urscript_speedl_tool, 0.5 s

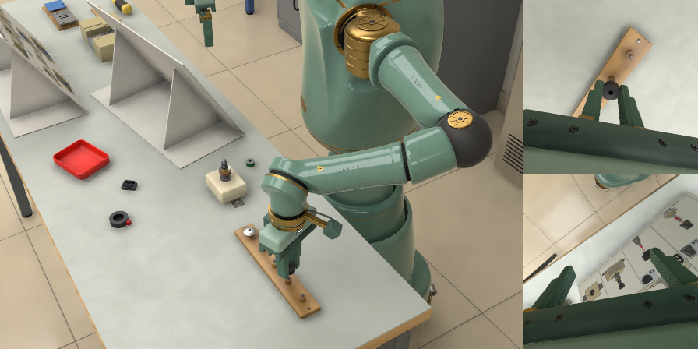R -165 842 1548, 0 100 0, 16 0 -99, 110. L 17 973 879, 0 100 0, -64 0 -77, 22. Base. Camera 1032, -2 65 76, 100 3 0

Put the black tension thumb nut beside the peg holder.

speedl(in_tool([0.000, 0.000, 0.000, 0.00, 0.00, 0.00]), a=5) # right
rq_move(0) # right
speedl(in_tool([0.001, 0.002, 0.033, 0.00, 0.00, 0.00]), a=5) # left
rq_move(255) # left
set_base([0.000, 0.000, 0.000])
